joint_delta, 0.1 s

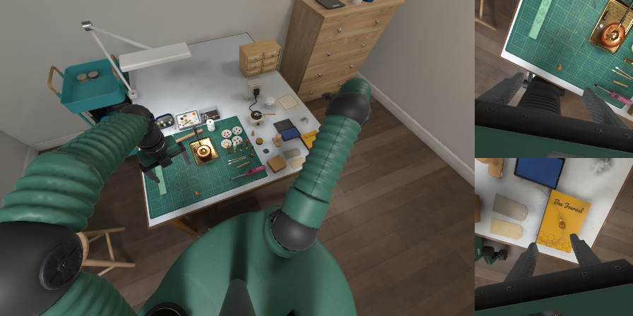R joints 63 55 -8 64 8 61 -88, 280 -718 883, -1 0 -100, 30 -96 0, 60. L joints -22 23 8 95 -4 62 32, 450 -19 1015, 0 0 -100, 0 -100 0, 110. Torso joints 619. Base. Camera 87 -43 1589, 40 -29 -87, -59 -81 0

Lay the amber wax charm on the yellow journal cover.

done
